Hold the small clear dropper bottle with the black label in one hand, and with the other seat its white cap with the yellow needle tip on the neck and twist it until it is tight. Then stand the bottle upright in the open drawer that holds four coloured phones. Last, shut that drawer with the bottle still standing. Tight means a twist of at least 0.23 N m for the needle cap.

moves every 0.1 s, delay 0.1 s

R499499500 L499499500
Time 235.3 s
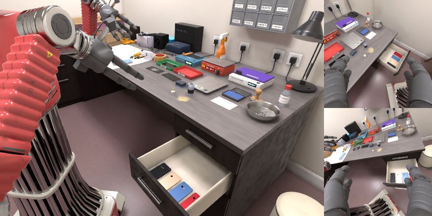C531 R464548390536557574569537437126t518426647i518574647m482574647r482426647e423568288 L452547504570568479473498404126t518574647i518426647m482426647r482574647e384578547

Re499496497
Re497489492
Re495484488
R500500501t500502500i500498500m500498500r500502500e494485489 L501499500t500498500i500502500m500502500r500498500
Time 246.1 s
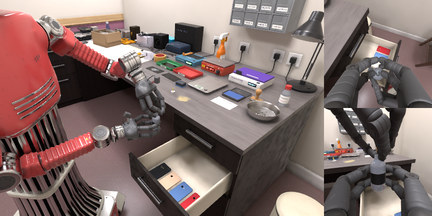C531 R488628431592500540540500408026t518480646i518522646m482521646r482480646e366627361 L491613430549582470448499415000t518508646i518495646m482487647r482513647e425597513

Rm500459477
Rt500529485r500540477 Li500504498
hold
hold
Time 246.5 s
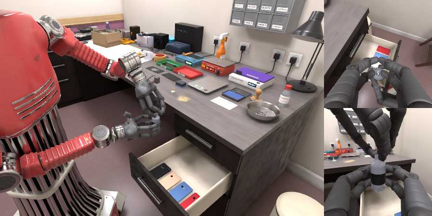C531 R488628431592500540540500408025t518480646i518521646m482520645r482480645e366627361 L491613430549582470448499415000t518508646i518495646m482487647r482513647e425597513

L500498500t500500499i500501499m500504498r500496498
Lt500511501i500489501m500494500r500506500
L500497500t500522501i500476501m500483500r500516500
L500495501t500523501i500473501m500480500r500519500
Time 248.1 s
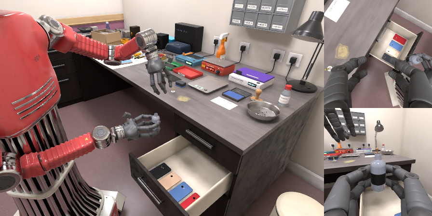C531 R488628431592499540540500408025t518481646i518521646m482520645r482480645e366627361 L498603469532594487463499407051t518534647i518466647m482466647r482534647e426582527

L509507553504494510500
L509508552504493510500
L509508551503493509500
L510509553503493509500
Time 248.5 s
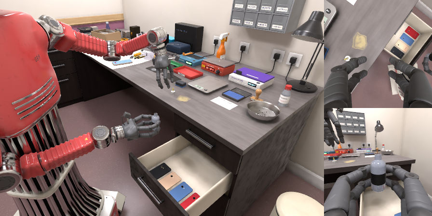C531 R488628431592499540540500408025t518481646i518521646m482520645r482480645e366627361 L502607493517598494473499404051t518534647i518466647m482466647r482534647e424576533

L509510551504494510500
L508511546504494510500
L507512538503495508500
L505514530502496505500
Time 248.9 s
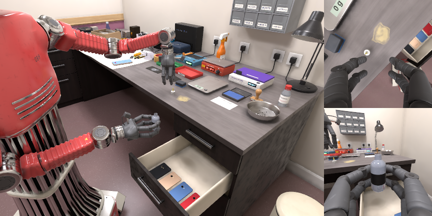C531 R488628431592499540540500408025t518481646i518521646m482520645r482480645e366627361 L505612512504600499481500402051t518534647i518466647m482466647r482534647e426573533

L504513522501497504500
L502510514501498503500
L501505507
hold
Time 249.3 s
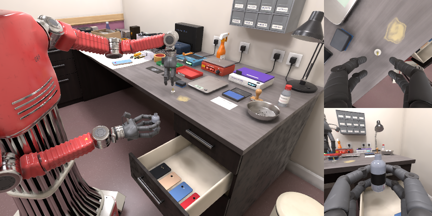C531 R488628431592499540540500408025t518481646i518521646m482520645r482480645e366627361 L506617519499600500484500401051t518534647i518466647m482466647r482534647e427573532

hold
hold
hold
hold
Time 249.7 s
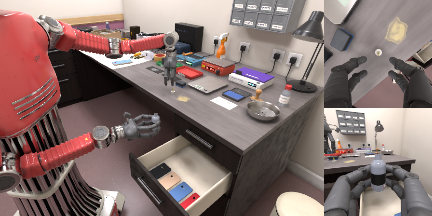C531 R488628431592499540540500408025t518481646i518521646m482520645r482480645e366627361 L506617519500600500484500401051t518534647i518466647m482466647r482534647e427573532

R499499500
hold
hold
hold
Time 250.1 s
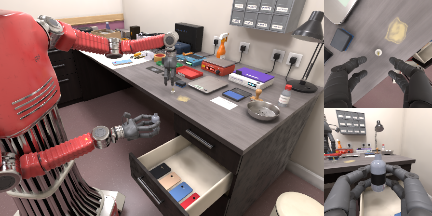C531 R488628431592499540540500408025t518481646i518521646m482520645r482480645e366627361 L506617519500600500484500401051t518534647i518466647m482466647r482534647e427573532

L500507500t500495500i500504500m500503500r500496500
L500515500t500494500i500505500m500505500r500495500
L499523499t500494500i500505500m500505500r500495500
L499525499t500494500i500506500m500505500r500494500
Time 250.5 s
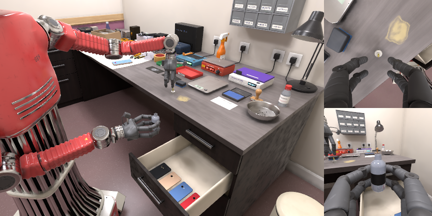C531 R488628431592499540540500408025t518481646i518521646m482520645r482480645e366627361 L506621519500600500484500401043t518529647i518469647m482469647r482531647e427575531

L499524500t500494500i500506500m500505500r500494500e497506499
L500518500t500494500i500506500m500505500r500494500
L500513500t500493500i500506500m500505500r500494500
L499508500t500494500i500506500m500505500r500494500
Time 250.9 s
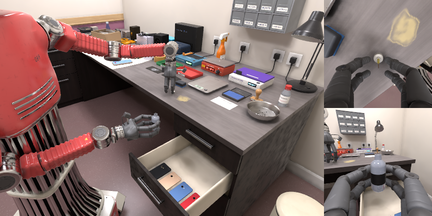C531 R488628431592499540540500408025t518481646i518521646m482520645r482480645e366627361 L506631519499600500484500401029t518521647i518476647m482475647r482524647e426577531

L499504500t500493500i500506500m500505500r500494500
Lt500494500i500506500m500505500r500494500
Lt500499499i500501500m500505500r500494500
L500499500i500501499m500505500r500494500
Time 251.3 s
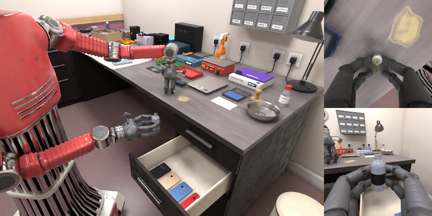C531 R488628431592499540540500408025t518481646i518521646m482520645r482480645e366627361 L506632519500600500484500401020t518516648i518480648m482481647r482517647e425578530

Lm500505500r500494500
Lm500505500r500494500
Lm500505500r500494500
Lm500505500r500494500
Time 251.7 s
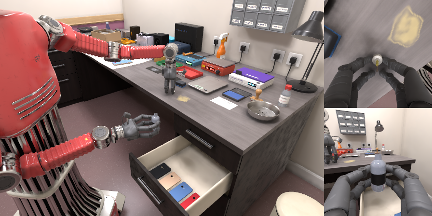C531 R488628431592499540540500408025t518481646i518521646m482520645r482480645e366627361 L506632519500600500484500401021t518517647i518479647m482487647r482510647e425578530

Lm500505500
Lm500505500
Lm500505500
Lt500489496i500517494m500515492r500483491
Lt500477489i500533484m500530481r500468479
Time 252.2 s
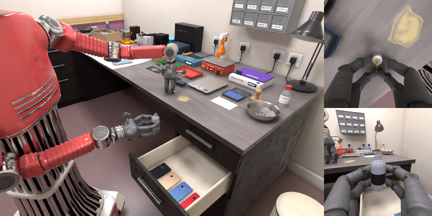C531 R488628431592499540540500408025t518481646i518521646m482520645r482480645e366627361 L506632519500600500484500401021t518517647i518479647m482492647r482506648e425578530

Lt500469482i500543474m500539469r500459467
Li500541475m500538471r500460468
Lt500471483
L499497500i500542475
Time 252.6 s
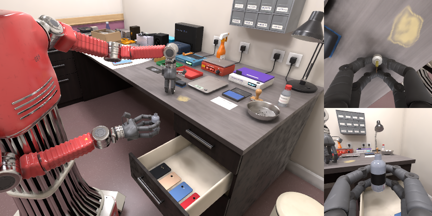C531 R488628431592499540540500408025t518481646i518521646m482520645r482480645e366627361 L506632519500600500484500401016t518514646i518482646m482494645r482504646e425578530

R500499501500500499500e501500500 L499490499500499500500t500472484i500542474
Re502500497 L498481497
R499498500 L497471491500498499500
L494466483500498500500
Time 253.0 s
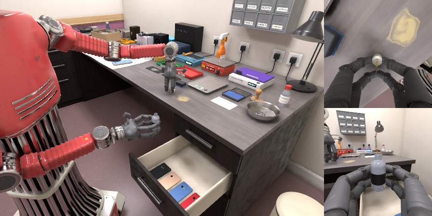C531 R488629431592498540540499408025t518481646i518521646m482520645r482480645e366627361 L506629518500600500485500401016t518514645i518482646m482494645r482504646e426577531

R499498500499500499500 L491467470500497500500
L488472459500496500500e505490502
L486476453500495500500e506485503
R499499500 L485477454500495500500e508483502
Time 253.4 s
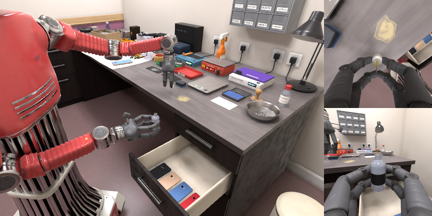C531 R488628431592498540540498408025t518481646i518521646m482520645r482480645e367627361 L503617507500600500489500401016t518514645i518482646m482494645r482504646e427575531

L485478452499496500500e511483499
L485477451499496501500e514480498
Ri500457474r500540478 L485479451499496501500e517483493
L485482451500495500500e518485490
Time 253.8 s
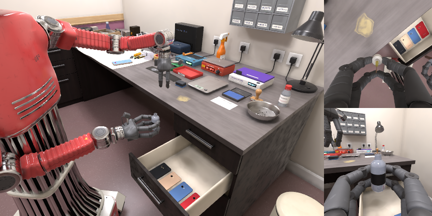C531 R488629431592498540540498408025t518481646i518521646m482520645r482480645e366627361 L497608487501600500495501400016t518514645i518482646m482494645r482504646e431567532

L485487449500495500500e519491485
L485492448499496500500e520493483
L485497449499496501500e520498479
L484498448499496500500e521502475
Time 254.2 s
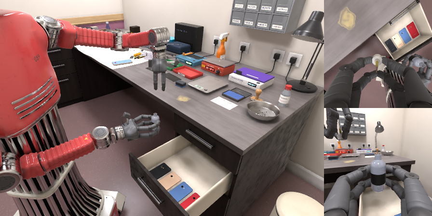C531 R488629431592498540540498408025t518481646i518521646m482520645r482480645e366627361 L491603467501600501502501400016t518514645i518482646m482494645r482504646e438563526

L484498448500496500500e522497473
L484499448500496500500e522498471
L486500452499496500500e519502470
L487505458499496500500
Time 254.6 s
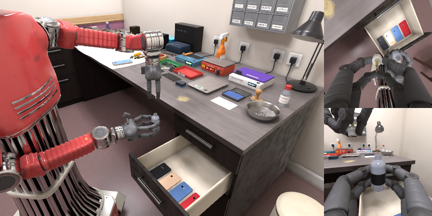C531 R488629431592498540540498408025t518481646i518521646m482520645r482480645e366627361 L485602445500600501507501400016t518514645i518482646m482494645r482504646e447562515

L490511469500497500500
L493515479500498500500
L496514487499498500500
L497510493
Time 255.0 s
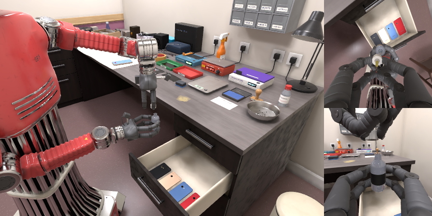C531 R488629431592498540540498408025t518481646i518521646m482520645r482480645e366627361 L481607431500600501512501401016t518514645i518482646m482494645r482504646e452566505

L498505497
L499501499
hold
hold
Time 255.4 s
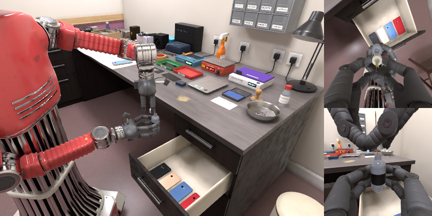C531 R488629431592498540540498408025t518481646i518521646m482520645r482480645e366627361 L481610429500600500513500401016t518514645i518482646m482494645r482504646e452568504

hold
L502499501501500500500
L504500501
L505501501501500501500
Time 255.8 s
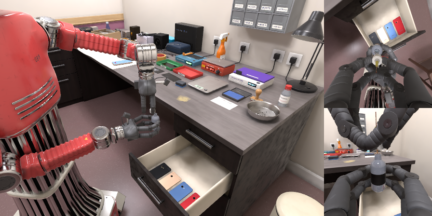C531 R488629431592498540540498408025t518481646i518521646m482520645r482480645e366627361 L481610430500600500513500401016t518514645i518482646m482494645r482504646e452568504

L505501501501500501500
L504501501502500500500
L503502501
L501503500
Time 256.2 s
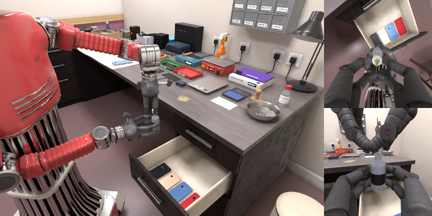C531 R488629431592498540540498408025t518481646i518521646m482520645r482480645e366627361 L483611430499600502513502401016t518514645i518482646m482494645r482504646e453567503

L500504500
L499504500
L499504500
L499503500
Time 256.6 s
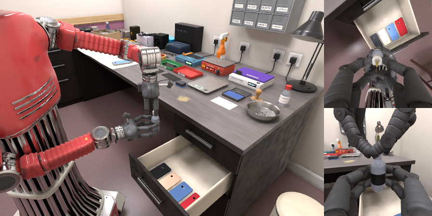C531 R488629431592498540540498408025t518481646i518521646m482520645r482480645e366627361 L484613430500600503513503401016t518514645i518482646m482494645r482504646e452568503

L499503500
L499502500
L499502500
hold
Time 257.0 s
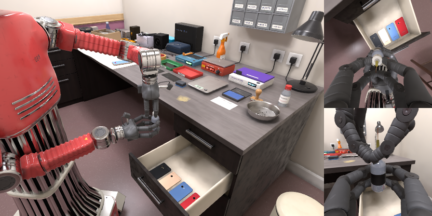C531 R488629431592498540540498408024t518481646i518521646m482520645r482480646e366627361 L483615430500600503513503401016t518514645i518482646m482494645r482504646e452569503

L499501500
hold
hold
R500497500500499500500 L499501503500515501500
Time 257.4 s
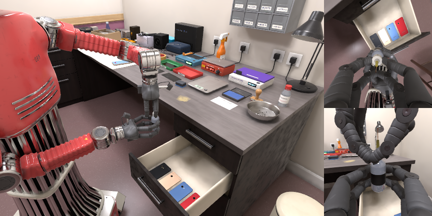C531 R488629431592498540540498408024t518481646i518521646m482520645r482480646e366627361 L483615430500600503513503401016t518514645i518482646m482494645r482504646e452569503

R500497500500497500500 L499501505500530501500
R500497500500495499500 L499501507500544500500e499491509
R500497500500494499500e506500489 L500501508500550500500e498489510
R499497500500493500500 L501501508500554501500e498490510
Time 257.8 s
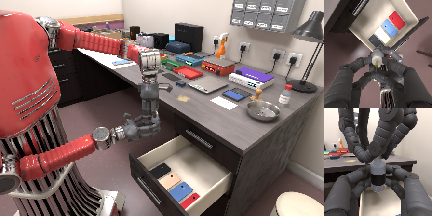C531 R488629431590498543543498410024t518481646i518521646m482520645r482480646e367627359 L484615432501600502478503403016t518513645i518482646m482494645r482504646e452567505

R499498500500491500500e517501473 L503501508500556501500
R500498500500490500500 L505502506500555501500
R500498500500491500500 L505501506500554501500
R500497500499493499500 L504501503500541500500
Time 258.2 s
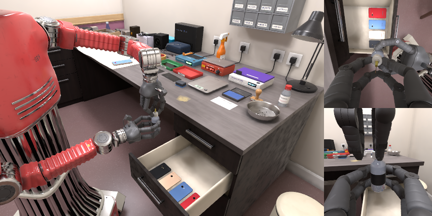C531 R488629431584497553553499415024t518481646i518521646m482520645r482480646e373627349 L485615435502600501417502445016t518513645i518482646m482494645r482504646e451563508

R500498500500495499500 L503501502500528500500
R500498501500496500500 L502501501500521500500
R500498501500497500500 L502501501500519500500
R500498499499497500500 L502501500500518500500
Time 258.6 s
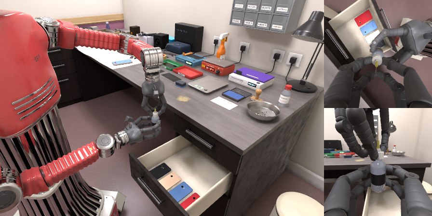C531 R488629431580497560560499420024t518481646i518521646m482520645r482480646e377627344 L487615436502600500401502487016t518514645i518482646m482494645r482504646e451562510

R499498500500496500500 L502501500501521501500
R500498500500494500500 L504501500501533500500e502494499
R501498500500492500500 L506501499500546500500e503492498
R501497500499491500500 L506501498500553500500e503493498
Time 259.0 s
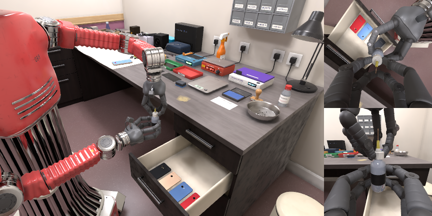C531 R488629431577497564564499423024t518481646i518521645m482520645r482480646e381626340 L488615436502600500402502520016t518514645i518482646m482494645r482504646e451561509

R500498500499490500500 L506502496500556501500e504495495
R501498499500490500500e519492482 L505501494500556500500
R501498500500491500500 L504501494500553500500
R501498500500493500500 L502501494500541500500
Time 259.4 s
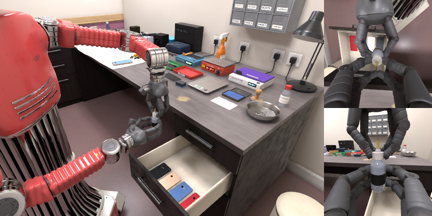C531 R488629431567497574574499433024t518481646i518521645m482520645r482480646e387623333 L491615434501600498442502582016t518514645i518482646m482494645r482504646e453558508

R500498500499495500500 L500501495500528500500
R500498500500497500500 L499501497500520500500
R500497500500497500500e509496494 L499500497500519500500
R500498500500497500500e510495493 L499501497501519500500
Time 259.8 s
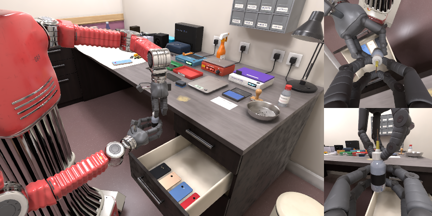C531 R488629431561497579579498439024t518481646i518521645m482520645r482480646e391621330 L492615433499600498484502599016t518514645i518482646m482494645r482504646e454557506

R501498500499497500500e510494493 L499501497501519500500
R500498500500497500500e507496496 L499501497500519500500
R500497500500497500500e507496496 L498500497500518500500
R500498500500496500500e508496495 L498501497500518500500
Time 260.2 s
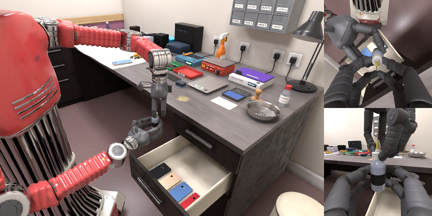C531 R488629431558497581581498442024t518481646i518521645m482520645r482480646e394620328 L492615431499600498510502600016t518514645i518482646m482494645r482504646e455556505

L498501497500518499500
R500498500500497500500 L498501498500519499500
R500498500500497500500 L498500498500519500500
R500498500500496501500 L498501497500518500500
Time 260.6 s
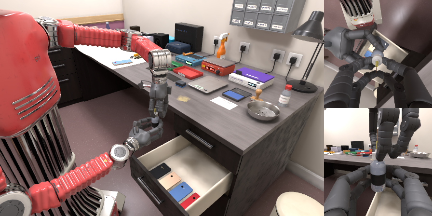C531 R488629431555497584584498445024t518480646i518521645m482520645r482480646e396619327 L492615430499600498535502594016t518514645i518482646m482494645r482504646e455556504

R500498500499497501500 L498501497500518500500
R500498500499497500500 L497501498500519500500
R500498500500497500500 L497500498500519500500
R500498501500496500500i500458476 L497501498500519500500e501497499
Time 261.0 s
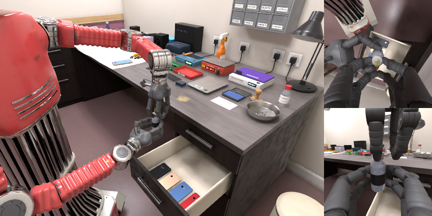C531 R488629431551497586586498449024t518480646i518521645m482520645r482480646e399617325 L492615429498600499557502582016t518514645i518482646m482494645r482504646e456556503

R500497500500496500500 L497500497500521500500
R500498500500494500500e513492495 L495500496500533500500t500473485i500543473
R500498500500492500500 L492501495500546500500
R501498500500492500500 L491501496499552500500
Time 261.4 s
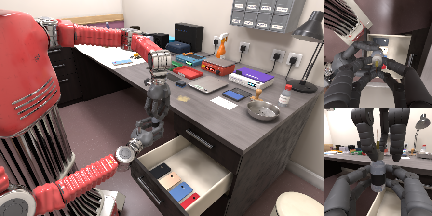C531 R488629431545497589589498455024t518480646i518521645m482520645r482480646e402615324 L491616428498600500581502558016t518514645i518482646m482494645r482504646e456555502

R500498499500493500500e514490496 L491501497499553500500
R500497500500495500500 L491500499500550500500
R500497500500496500500 L492500499500545500500
R500498500 L493501501500538500500
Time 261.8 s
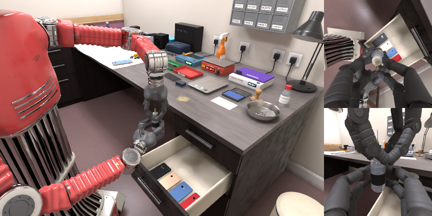C531 R488629431536497593593498464024t518480646i518521645m482520645r482480646e407612323 L488616427498600501600502491016t518514645i518482646m482494645r482504646e457553502

L494501501499531501500e500496502
L495501502500525501500
L495500501500520500500
L496500501500513500500
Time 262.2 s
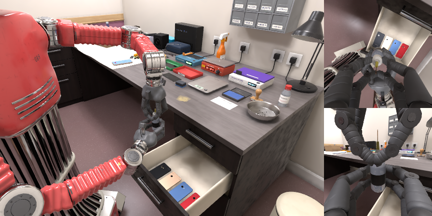C531 R488629431535497594594498465024t518480646i518521645m482520645r482480646e408611323 L486616427498600502585503448016t519514645i518482646m482494645r482504646e457552502

L497501501500508500500
L498501501500505500500
L498501500500505500500
L498500501500505501500
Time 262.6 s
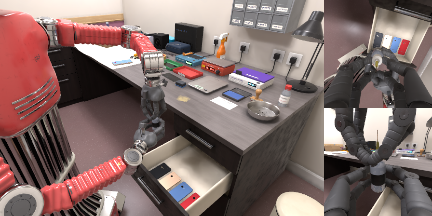C531 R488629431535497594594498465024t518480646i518521645m482520645r482480646e408611323 L486616427499600502578502437016t519514645i518482646m482494645r482504646e457552502

L498500501500505501500
L498500501500504500500
L498501501500504500500
L498501501500505500500
